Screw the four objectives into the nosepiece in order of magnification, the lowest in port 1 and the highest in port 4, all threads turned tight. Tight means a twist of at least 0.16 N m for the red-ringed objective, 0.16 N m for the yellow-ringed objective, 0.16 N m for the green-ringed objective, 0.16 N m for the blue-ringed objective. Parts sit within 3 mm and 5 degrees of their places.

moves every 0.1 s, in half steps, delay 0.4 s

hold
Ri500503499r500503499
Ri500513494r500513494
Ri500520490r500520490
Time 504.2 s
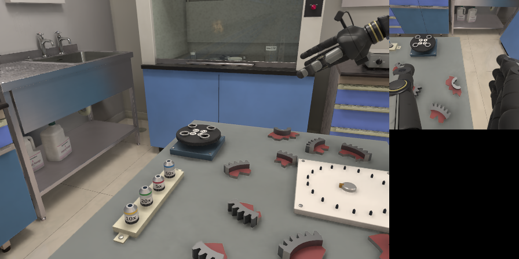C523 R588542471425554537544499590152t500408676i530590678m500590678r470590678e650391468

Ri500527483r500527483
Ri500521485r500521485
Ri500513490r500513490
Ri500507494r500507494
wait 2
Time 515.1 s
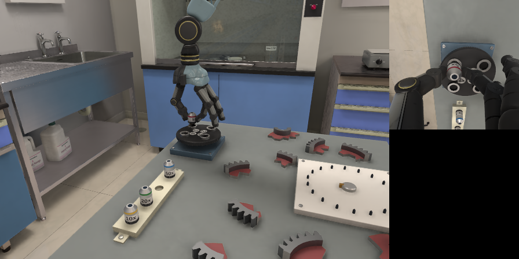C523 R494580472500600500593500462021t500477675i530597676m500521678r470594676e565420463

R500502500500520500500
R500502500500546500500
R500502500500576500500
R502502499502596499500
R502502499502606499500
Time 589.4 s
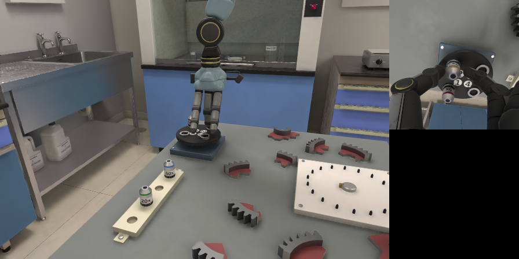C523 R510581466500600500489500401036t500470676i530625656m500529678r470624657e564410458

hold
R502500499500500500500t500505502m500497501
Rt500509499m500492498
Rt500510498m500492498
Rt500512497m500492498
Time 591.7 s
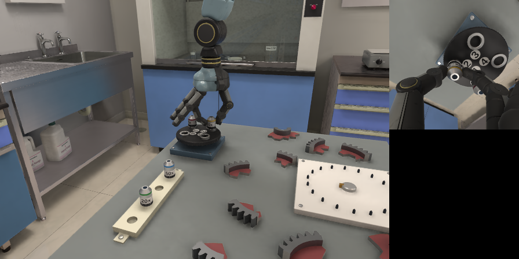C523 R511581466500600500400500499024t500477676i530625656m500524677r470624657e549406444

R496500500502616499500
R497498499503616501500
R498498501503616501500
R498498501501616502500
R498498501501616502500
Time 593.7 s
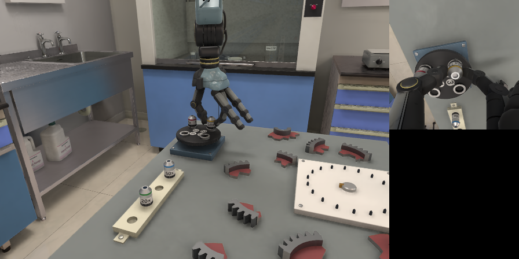C523 R509582464500600500577500437024t500477676i530625656m500525677r470624657e518417402

Rt500512496i500496503m500487497r500499501
Rt500523490i500493506m500470488r500495504
Rt500532484i500493506m500458478r500492507
Ri500492506r500492506
R504498500502510499500t500532484i500492506r500492506
R504498500502532499500i500492506r500492506
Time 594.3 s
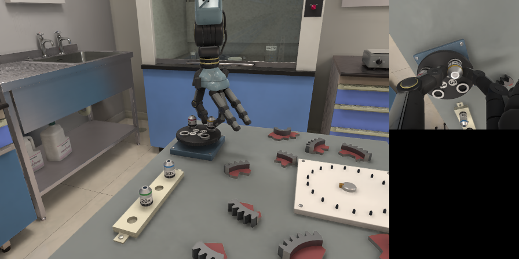C523 R509582464500600500575500434023t500478676i530623659m500524677r470624658e518417401

R507498502500548500500i500492505r500492505
R507498502500554500500i500492505r500492505
R509498501500544500500i500492505
R508498499502524499500i500492505r500494503
hold
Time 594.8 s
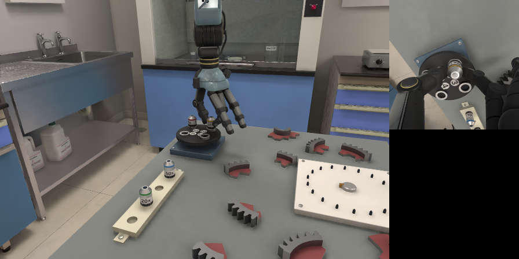C523 R509582464500600500561500421021t500478676i530610669m500523676r470610669e517419399

Rm500459479r500495503
Ri500499500r500495502
R509498501500514500500
R511498500500540500500i500499500r500497501
R511498500500546500500i500497501r500497501
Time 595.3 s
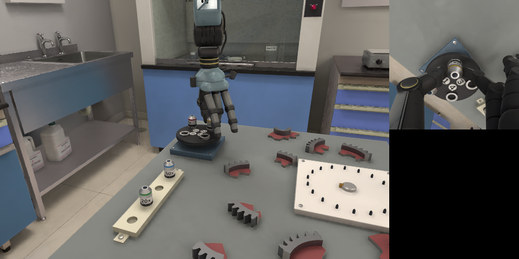C523 R509582465500600500544500410021t500478676i530599675m500523676r470601674e516420397

R513498501502528499500
R515498501
hold
R515498501499502498500
hold
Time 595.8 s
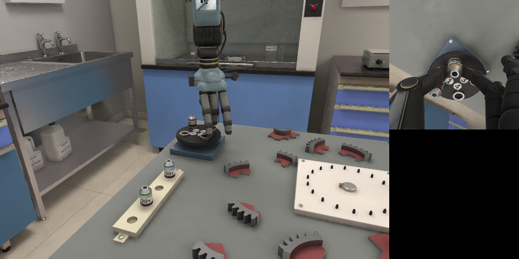C523 R508582464499600500522500402020t500478676i530596676m500521676r470595676e515422395

hold
hold
hold
hold
hold
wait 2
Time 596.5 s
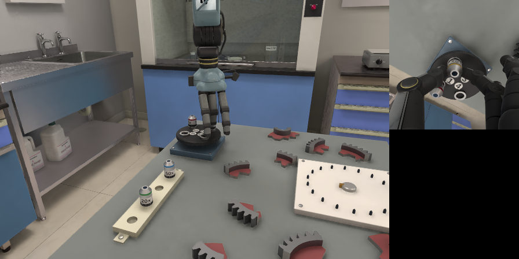C523 R508582464499600500521500402020t500478676i530596676m500521676r470594676e515422395

hold
R518496502500498500500t500517494i500499500m500478492
R515496501499494498500t500499500i500501500m500499500
R515496501501492497500i500501500m500501500
R513496501501490497500
R506496500500480500500t500501499i500499500m500499499
R502498499500468500500t500501499m500500499
R499498498499442498500t500497499i500502499m500503500r500502499
R497498499499420498500t500494499i500515492m500505500r500515492
R497500499497408499500t500494499i500520489m500505501r500520489e516482530
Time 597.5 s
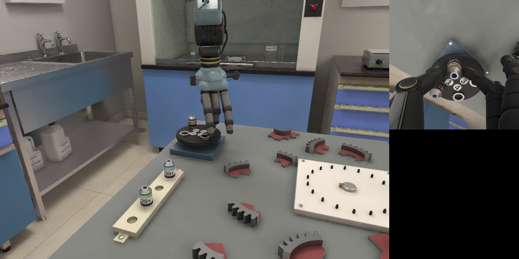C523 R510582465500600500525500403026t500475677i530597676m500524677r470594676e515421396

R500502500497406499500t500496500i500518488m500502501r500517490
R500502500498408501500t500499500i500513490r500514490
R500502500500418500500i500508493r500511491
R502504499500432500500i500510491r500508493
R500502500500456500500r500505496
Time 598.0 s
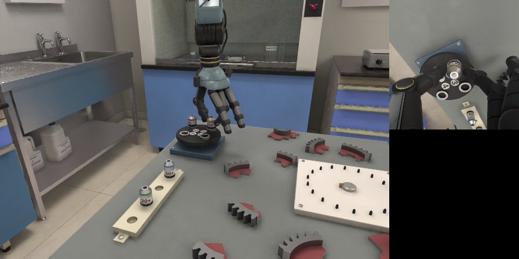C523 R510581465500600500572500431035t500470676i530609669m500528677r470607670e518417401

R498500501498476501500i500505496
Ri500505496
R500500500500498500500
hold
hold
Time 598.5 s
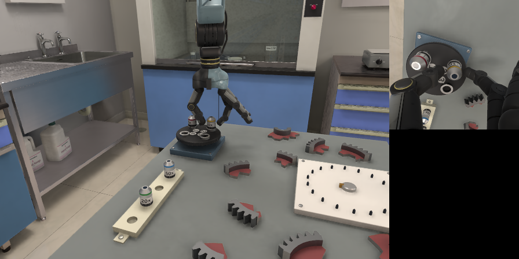C523 R510582465500600500599500490037t500469676i530620661m500529678r470624658e523413409

R504500499t500502500m500499500
Rt500504500m500496500
Rt500504500
Rt500504500m500496500
Rt500504500m500496500
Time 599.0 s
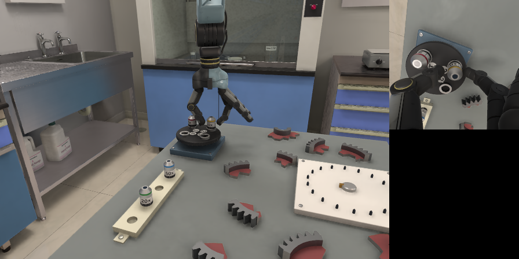C523 R510582465500600500600500494036t500469676i530623658m500529678r470625657e523413410

Rt500504500m500496500
Rt500499500m500501500
Rt500510496i500499500m500484494r500497503
Rt500522491i500496503m500468485r500493506
Rt500530486i500493506m500457476r500493506
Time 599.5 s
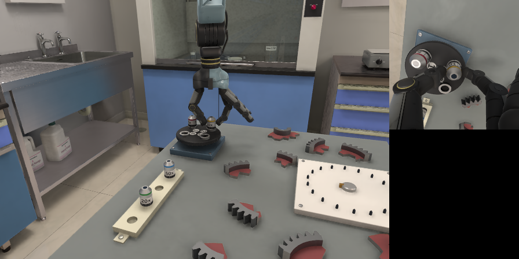C523 R510582465500600500600500494026t500474676i530623658m500524678r470625657e523413410

R500498500500502500500t500529487i500494505m500459478r500492506
R502498499500516500500t500529487i500495504m500458478r500492506
R503498501500532500500i500495504r500492506
R502498499500542500500r500492505
R501498502500540500500i500497502r500492505
R500498500500526500500r500493504
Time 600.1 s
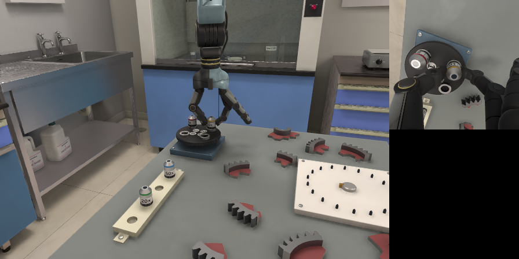C523 R510582465500600500600500492022t500476675i530614666m500521677r470616664e523413409

R503498501500512500500r500492504
hold
Ri500501499r500494503
Rt500522491m500468485
R503494501t500508497i500501499m500488496r500501500
